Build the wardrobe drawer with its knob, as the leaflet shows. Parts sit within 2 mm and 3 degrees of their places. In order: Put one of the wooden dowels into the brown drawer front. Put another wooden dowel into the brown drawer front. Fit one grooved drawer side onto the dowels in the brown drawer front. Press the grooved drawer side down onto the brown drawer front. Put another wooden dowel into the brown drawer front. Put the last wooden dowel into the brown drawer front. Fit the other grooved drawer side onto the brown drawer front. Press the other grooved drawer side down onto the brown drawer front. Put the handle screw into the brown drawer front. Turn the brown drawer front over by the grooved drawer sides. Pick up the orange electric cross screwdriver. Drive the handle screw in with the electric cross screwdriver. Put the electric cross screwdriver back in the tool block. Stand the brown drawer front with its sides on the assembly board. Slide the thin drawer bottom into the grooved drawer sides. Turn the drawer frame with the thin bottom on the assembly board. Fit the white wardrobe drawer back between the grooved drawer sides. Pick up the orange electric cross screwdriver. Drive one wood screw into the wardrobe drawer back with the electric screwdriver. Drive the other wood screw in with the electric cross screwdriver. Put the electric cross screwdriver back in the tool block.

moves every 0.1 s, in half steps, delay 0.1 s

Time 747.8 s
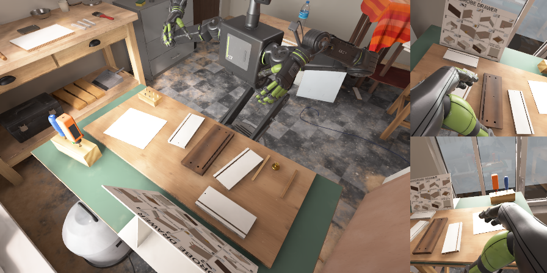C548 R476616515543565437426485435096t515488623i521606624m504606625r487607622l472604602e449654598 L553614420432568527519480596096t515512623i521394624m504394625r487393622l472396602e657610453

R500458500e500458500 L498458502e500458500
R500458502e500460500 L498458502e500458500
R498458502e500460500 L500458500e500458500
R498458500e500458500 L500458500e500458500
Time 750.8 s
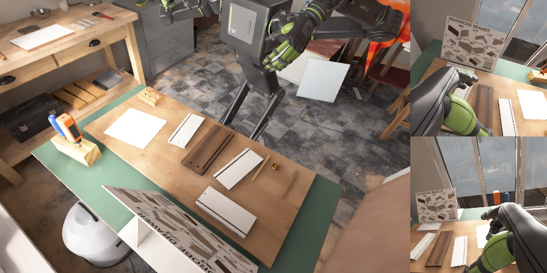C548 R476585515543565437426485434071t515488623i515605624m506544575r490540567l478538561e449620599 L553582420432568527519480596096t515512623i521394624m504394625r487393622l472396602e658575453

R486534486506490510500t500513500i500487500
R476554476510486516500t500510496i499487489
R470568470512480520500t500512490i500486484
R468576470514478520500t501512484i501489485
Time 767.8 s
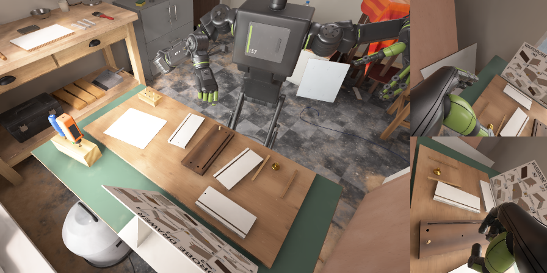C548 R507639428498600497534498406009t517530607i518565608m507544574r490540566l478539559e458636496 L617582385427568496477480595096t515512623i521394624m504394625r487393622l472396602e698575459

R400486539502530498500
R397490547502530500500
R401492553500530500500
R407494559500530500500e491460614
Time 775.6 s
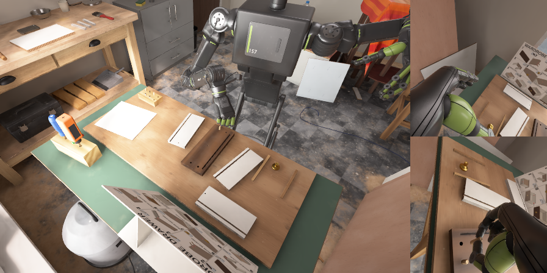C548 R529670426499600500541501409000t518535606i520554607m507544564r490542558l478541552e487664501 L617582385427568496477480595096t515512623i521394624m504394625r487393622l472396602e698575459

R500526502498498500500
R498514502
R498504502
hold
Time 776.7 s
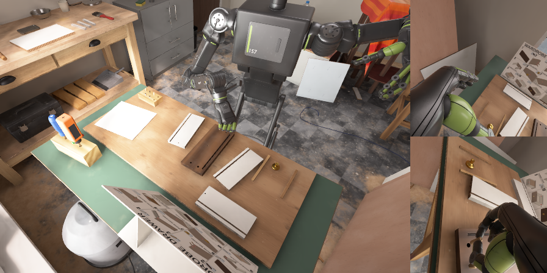C548 R530676426500600500543500410000t518535606i520554607m507544564r490542558l478541552e487665505 L616582385427568496477480595096t515512623i521394624m504394625r487393622l472396602e698575459

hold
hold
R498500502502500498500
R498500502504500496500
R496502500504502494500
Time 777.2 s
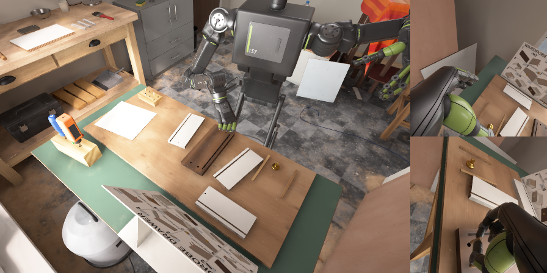C548 R530676426500600500543500410000t518535606i520554607m507544564r490542558l478541552e487665505 L616582385427568496477480595096t515512623i521394624m504394625r487393622l472396602e698575459

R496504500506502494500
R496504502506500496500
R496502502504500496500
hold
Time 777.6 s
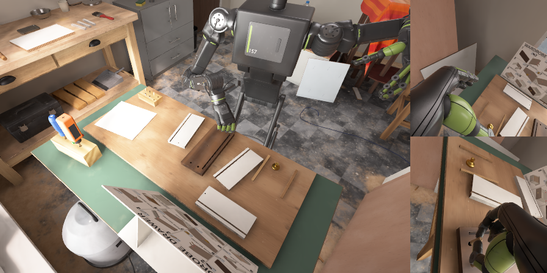C548 R529677426504600504542502409000t518535606i520554607m507544564r490542558l478541552e487665504 L616582385427568496477480595096t515512623i521394624m504394625r487393622l472396602e698575459

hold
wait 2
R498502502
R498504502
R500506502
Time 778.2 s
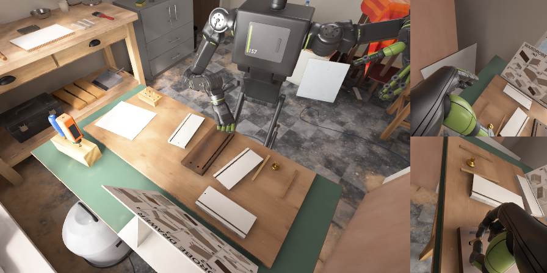C548 R529677426505600505542503409000t518535606i520554607m507544564r490542558l478541552e487665504 L616582385427568496477480595096t515512623i521394624m504394625r487393622l472396602e698575459

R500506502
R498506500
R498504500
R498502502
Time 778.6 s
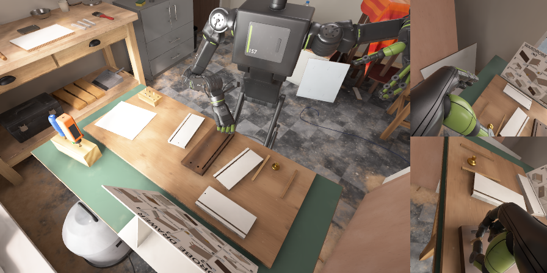C548 R529679426505600505542503409000t518535606i520554607m507544564r490542558l478541552e487665505 L616582385427568496477480595096t515512623i521394624m504394625r487393622l472396602e698575459

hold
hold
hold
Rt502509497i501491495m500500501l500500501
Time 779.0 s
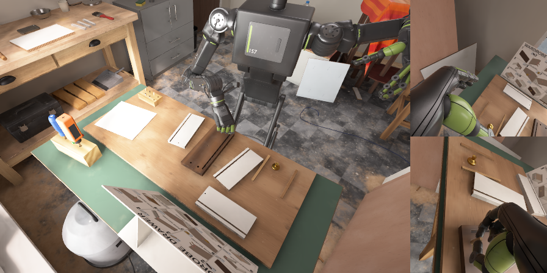C548 R529679426505600505542502409000t518535606i520554607m507544564r490542558l478541552e487665506 L616582385427568496477480595096t515512623i521394624m504394625r487393622l472396602e698575459

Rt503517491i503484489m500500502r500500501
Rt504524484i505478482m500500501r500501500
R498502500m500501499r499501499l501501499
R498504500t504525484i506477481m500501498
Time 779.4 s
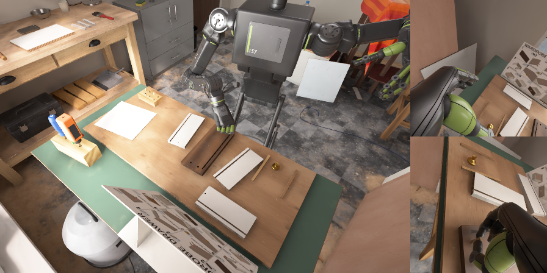C548 R529679426505600505542503409000t518536606i519554607m507544566r490542558l478541553e487665506 L616582385427568496477480595096t515512623i521394624m504394625r487393622l472396602e698575459

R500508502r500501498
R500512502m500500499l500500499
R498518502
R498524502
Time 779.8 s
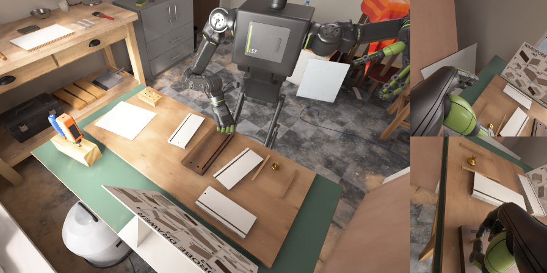C548 R529679426505600504542502409000t518536606i519554608m507545564r490543557l479542551e487665506 L616582385427568496477480595096t515512623i521394624m504394625r487393622l472396602e698575459

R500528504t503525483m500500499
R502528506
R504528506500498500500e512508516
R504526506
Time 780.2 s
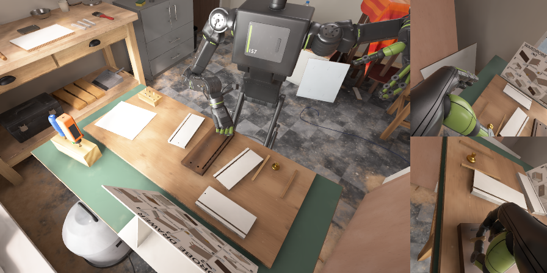C548 R528681426505600504542502409000t516537604i519554608m507545563r490543556l478542551e487665507 L616582385427568496477480595096t515512623i521394624m504394625r487393622l472396602e698575459

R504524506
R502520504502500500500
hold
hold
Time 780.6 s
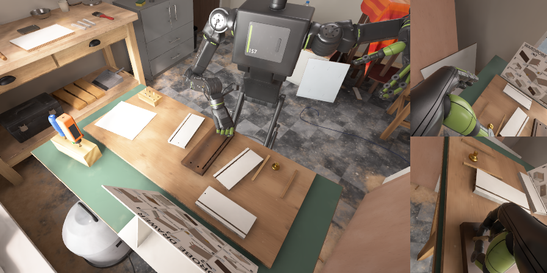C548 R529683426504600504542502409000t516537604i519554608m507545563r490543556l478542551e488666507 L617582386427568496477480595096t515512623i521394624m504394625r487393622l472396602e698575459

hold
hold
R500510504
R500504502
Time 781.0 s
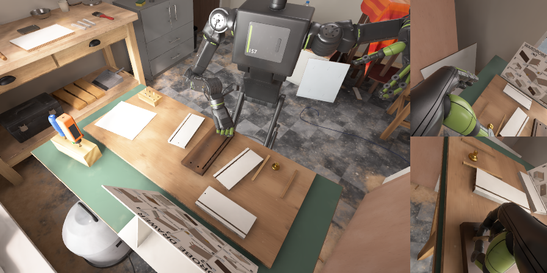C548 R529683426504600504542502409000t516537604i519554607m507545562r490543556l478542551e488666507 L617582385427568496477480595096t515512623i521394624m504394625r487393622l472396602e698575459

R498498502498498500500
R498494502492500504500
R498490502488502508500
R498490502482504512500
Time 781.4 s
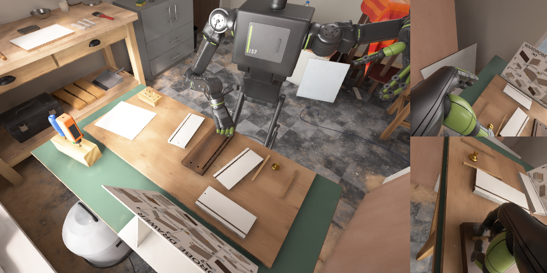C548 R529682426503600502542501409000t517537605i519554608m507545562r490543556l478542551e488666508 L617582385427568496477480595096t515512623i521394624m504394625r487393622l472396602e698575459

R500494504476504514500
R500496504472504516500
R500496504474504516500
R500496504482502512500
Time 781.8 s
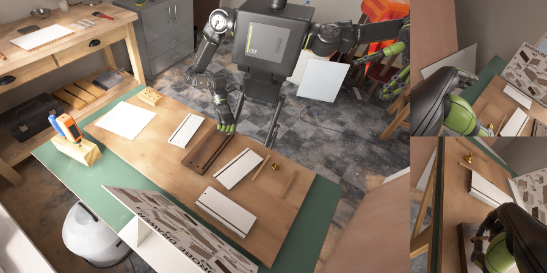C548 R528681426492599486539490409000t517537605i519554608m507545562r490543556l478542551e489667515 L616582385427568496477480595096t515512623i521394624m504394625r487393622l472396602e698575459

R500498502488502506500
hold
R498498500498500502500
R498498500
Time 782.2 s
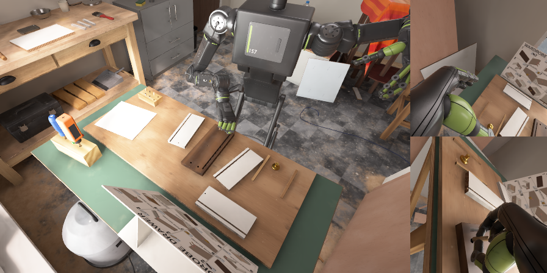C548 R528681426486596476538483409000t517537605i519554608m507545562r490543556l478542551e491668520 L617582385427568496477480595096t515512623i521394624m504394625r487393622l472396602e698575459

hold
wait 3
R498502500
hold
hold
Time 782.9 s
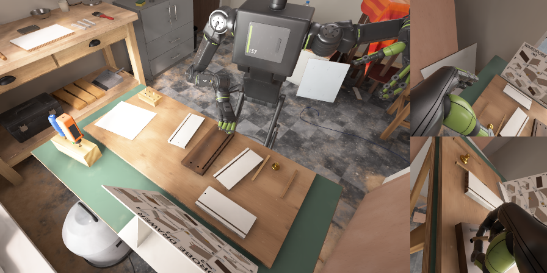C548 R528681425486596476539483409000t517537605i519554608m507545562r490543556l478542551e491668519 L617582385427568496477480595096t515512623i521394624m504394625r487393622l472396602e698575459

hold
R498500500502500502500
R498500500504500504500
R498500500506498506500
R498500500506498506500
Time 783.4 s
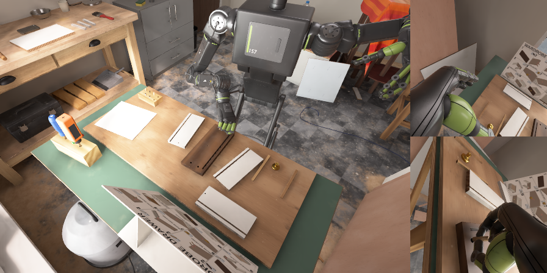C548 R528681425484596477539485409000t517537605i519554608m507545562r490543556l478542551e491668518 L617582385427568496477480595096t515512623i521394624m504394625r487393622l472396602e698575459

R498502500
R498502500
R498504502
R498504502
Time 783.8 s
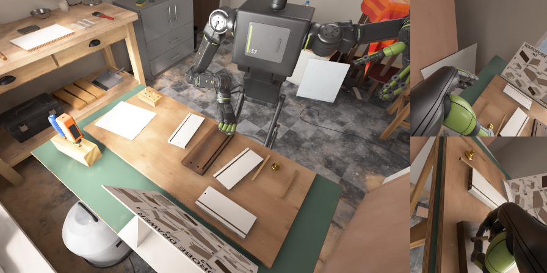C548 R528682425482596480540488409000t517537605i519554608m507545562r490543556l478542551e491668516 L617582385427568496477480595096t515512623i521394624m504394625r487393622l472396602e698575459

hold
R498502500
hold
hold
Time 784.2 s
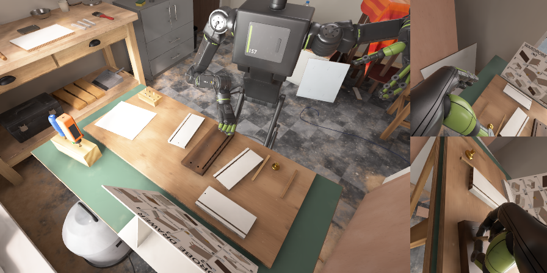C548 R528682425482596480540488409000t517537605i519554608m507545562r490543556l478542551e491668517 L617582385427568496477480595096t515512623i521394624m504394625r487393622l472396602e698575459

hold
Rt504521486i505480485
Rt503517490i504483489m500501499r499501499l500501499
Rt502512493i503487492
Rt501509495i502491495
Rt501507496i502493496
Rt501506497i501494497m500499501
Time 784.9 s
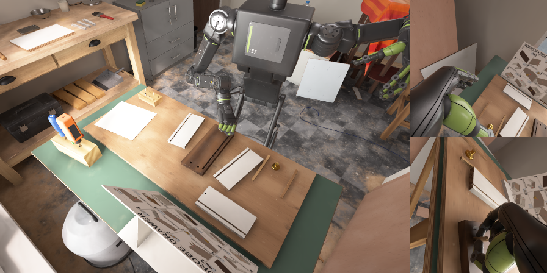C548 R528683425482596480540488409000t517536606i520554608m507546562r489544555l478543550e491668517 L617582385427568496477480595096t515512623i521394624m504394625r487393622l472396602e698575459

R500500502t501505497i499495497r500499500l500499501
R502500502i499496498
R502500502t501504498
R502500502
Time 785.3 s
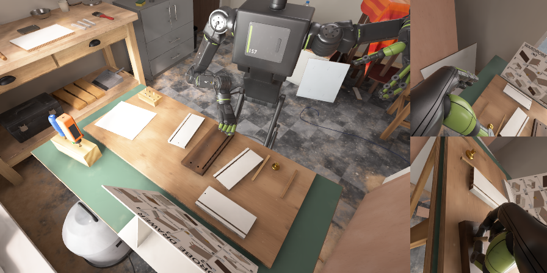C548 R528683426482596480540488409000t517536605i519554608m507545562r490543556l478542551e491668517 L617582385427568496477480595096t515512623i521394624m504394625r487393622l472396602e698575459

Ri501497498m500500501r500500501l501500501
R502502502
Rt501504498m500500502r500500501
Ri500497499r500500501l501499501
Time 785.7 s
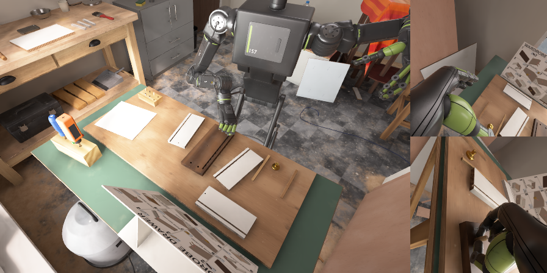C548 R528683426482596480540488409000t517536605i519554608m507545563r490543557l478542551e492668517 L616582385427568496477480595096t515512623i521394624m504394625r487393622l472396602e698575459

Rr500499501
hold
Rt500503499i500498499m500500501
Rt500501500i500499500m500500501r500501500
Rt500499500i500501500m500500499
Rt501496501i500503500m500500499
Rt501495501i500505500
hold
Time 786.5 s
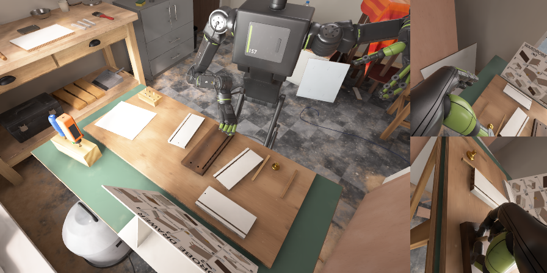C548 R529683426482596480540488409001t516534605i519556608m507545564r490543558l478541552e492668517 L617582385427568496477480595096t515512623i521394624m504394625r487393622l472396602e698575459

Rt500497500
Rt500497500
hold
R496498502
R496496502500500498500t501498501
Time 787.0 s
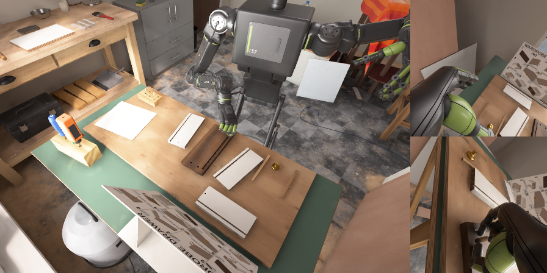C548 R529683426482596480540489409006t516531605i519560608m507545564r490543558l478541552e492668517 L617582385427568496477480595096t515512623i521394624m504394625r487393622l472396602e698575459

R498492500504500496500
R498490500508500492500t500501501i499502500m500499503r500499501l500500502
R498490498512500488500t500503500m500499506r500500503l500500503
R496490498516500484500t500503501m499499507r500498505l500499503
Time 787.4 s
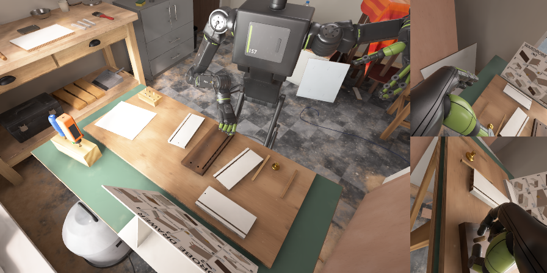C548 R529682426486598484540491409007t517530606i518561608m507544566r490542559l478541553e491668516 L617582385427568496477480595096t515512623i521394624m504394625r487393622l472396602e698575459

R496492500518500484500m499500506l500500503
R496494500518500484500m500500502r500500502l500500502
R498494500514498488500m500500502r500500502
R498496500508498492500m500500502r500500502l500500502
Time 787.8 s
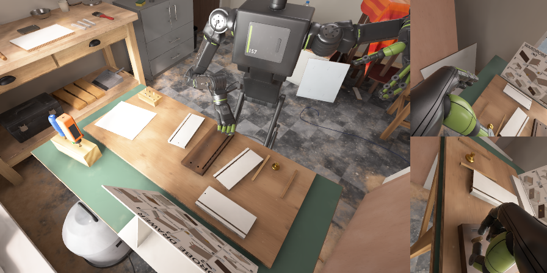C548 R529680426497600497539498408005t517533607i518562608m506543572r490541563l478540557e490667510 L616582385427568496477480595096t515512623i521394624m504394625r487393622l472396602e698575459

R498498500504500496500r500499503
hold
Rl501499501
hold
Rt501504500i501495500l501499501
hold
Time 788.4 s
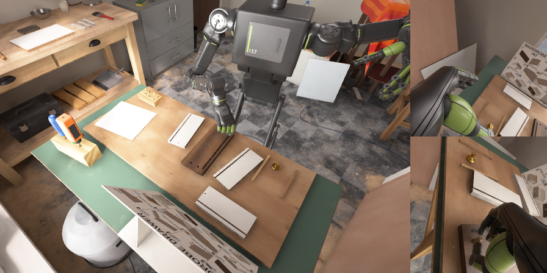C548 R529680426500600500540500408005t517533607i518562608m506543574r490540566l478539559e490667508 L616582385427568496477480595096t515512623i521394624m504394625r487393622l472396602e698575459

Ri500495500
Rt500498500i500495500
Ri501495500
Rt500498499i500499499
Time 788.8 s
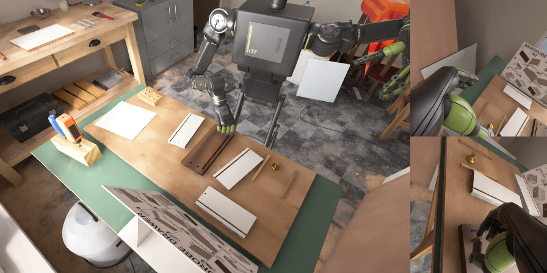C548 R529680426500600500540500408000t518535607i518556609m506543574r490540566l479539560e490667508 L616582385427568496477480595096t515512623i521394624m504394625r487393622l472396602e698575459

Rt501509495i502491494m500500499r500500498l500500499
Rt502519488i503484487m500500497r500500497l500500497
R498498502t503525484i505479483l501500497
Rt503523484m500500497r500500497
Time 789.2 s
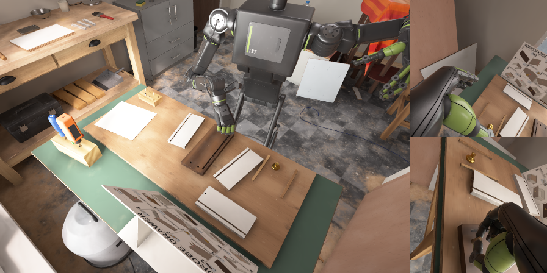C548 R529680426500600500540500408000t518536605i520554607m506543572r490540564l479539558e490667508 L616582385427568496477480595096t515512623i521394624m504394625r487393622l472396602e698575459

Rt504524484i505478482m500500497r500500497l501501498
Rt504524483m500500497l501500498
Rm500500497r500500497l500500498
Rt503521486i505480484m500500497l500500498
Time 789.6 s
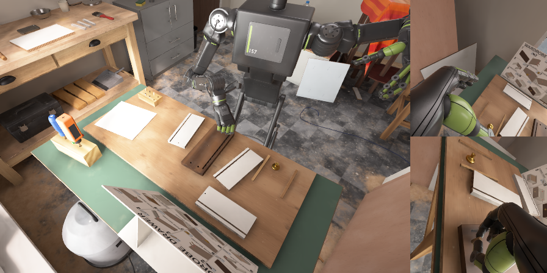C548 R529680426500600500540500408000t517537606i519554608m506543568r490540561l479540555e490667508 L617582385427568496477480595096t515512623i521394624m504394625r487393622l472396602e698575459

R498500500t503517490i504483488m500500497r500501497l500500498
R498502500t502512493i503487492m500500497r500501497l500501498
R498506500m500500497l500501498
R498510500t502515491i503485490m500501498r500501498
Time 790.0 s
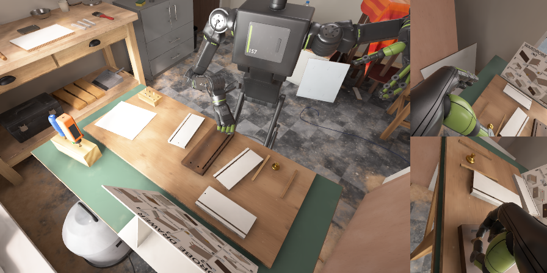C548 R529680426500600499540499408000t517536606i519554608m506543564r490541557l479540552e490667508 L617582385427568496477480595096t515512623i521394624m504394625r487393622l472396602e698575459

R498516502t503518489i504483488l500501499
R498520502t503520488i504481487m500501499r499501499
R498524502t504522486i505479485r499501499l500501499
R498526502t504525484i506478483r499502499
